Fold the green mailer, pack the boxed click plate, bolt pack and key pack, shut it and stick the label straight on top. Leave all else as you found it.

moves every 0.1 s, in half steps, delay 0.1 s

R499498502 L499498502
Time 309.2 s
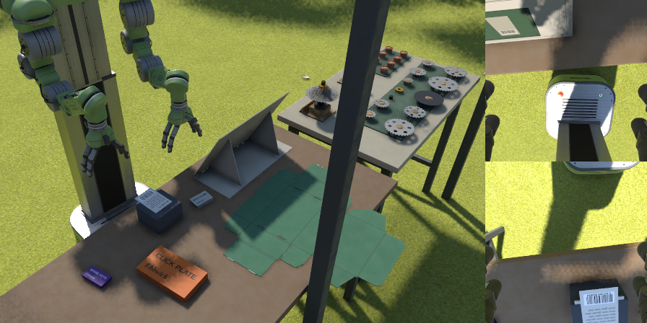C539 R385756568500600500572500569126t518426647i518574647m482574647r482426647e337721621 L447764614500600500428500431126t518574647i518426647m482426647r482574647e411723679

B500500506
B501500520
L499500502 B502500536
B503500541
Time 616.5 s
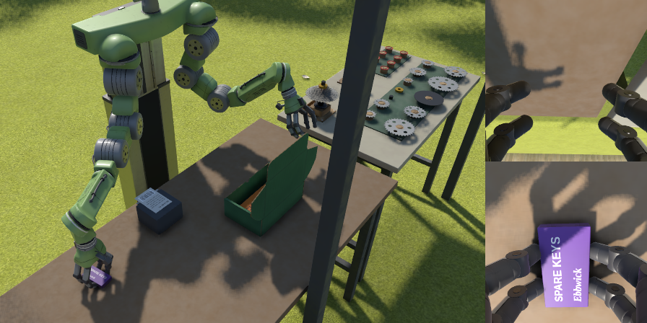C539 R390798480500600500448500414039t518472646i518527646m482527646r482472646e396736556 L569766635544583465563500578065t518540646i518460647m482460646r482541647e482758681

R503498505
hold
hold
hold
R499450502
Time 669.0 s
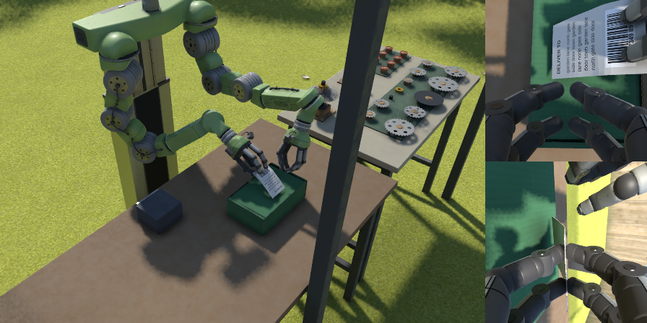C539 R522763568570542442533409473000t518494645i518506646m482506646r482494646e411774614 L545764570473591468423500564005t519510647i518490646m482490646r482510646e509723645

R494528504505500504500 L463516458500498500500
R494528506504500506500 L465518459
R494530506504500506500 L467522461
R496522505504500506500 L468524464
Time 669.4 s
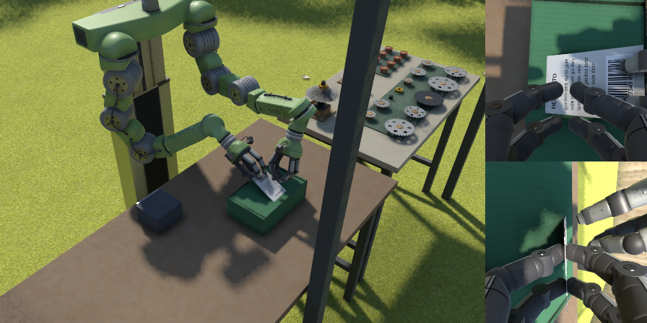C539 R521770569568546443535411471000t518494645i518506646m482506646r482494646e409774614 L538768561473591468423499564006t519510647i518489646m482489647r482511646e506725640

R497514503 L467526466
L476526477
L486526487
L495526496
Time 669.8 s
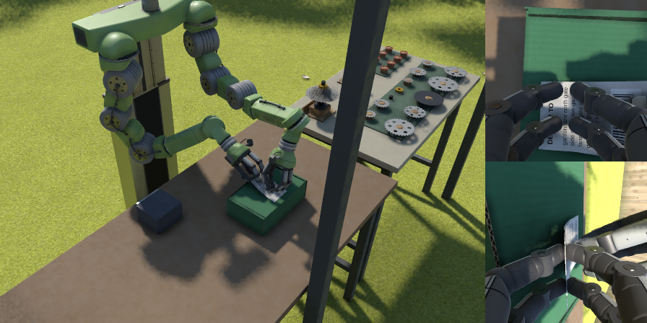C539 R520773569567548444537412469000t518494645i518506646m482506646r482494646e409775614 L532774555473591468423500564006t519511647i518489646m482489647r482511646e503727637

L497524501
L499518504
hold
Lm500498501r500500501
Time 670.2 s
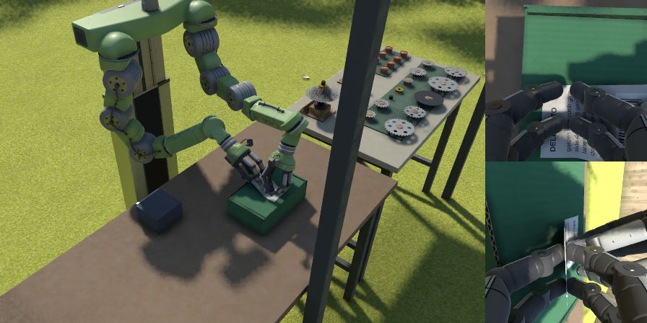C539 R520773569567548444537412469000t518494645i518506646m482506646r482494646e409775614 L532776554474591467423501564006t519511647i518489646m482490645r482511646e503728637

Lm500498502
Rt500506497i500490495m500488494r500511494
R500494500t500502499i500496498m500496498r500504498 Lm500497502
R500492500t500499500i500501500m500501500r500499500
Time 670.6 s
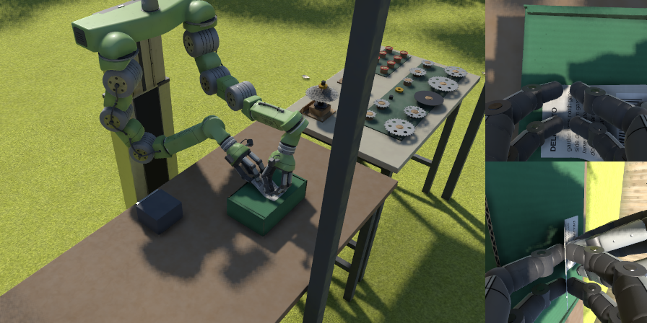C539 R520773569567548444537412469000t518494645i518506646m482506646r482494646e409775614 L532776554474591467423501563006t519511647i518489646m482491646r482511646e503728636

R502492501t500499500i500501500r500499500
R502494501 Lm500496502
R503494499i500501500m500501500
R503494499t500498500i500502500m500502500r500498500
